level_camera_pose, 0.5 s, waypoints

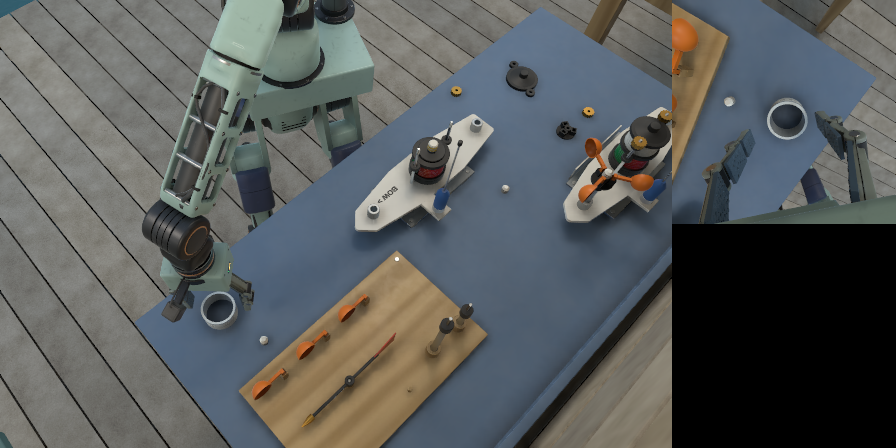R -208 936 344, 1 100 1, -100 1 4, 92. Base. Camera 1004, 0 88 47, 100 0 0
R448734336501600501400501504092 B500500500

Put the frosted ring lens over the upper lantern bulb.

R447740335500600500400500504076
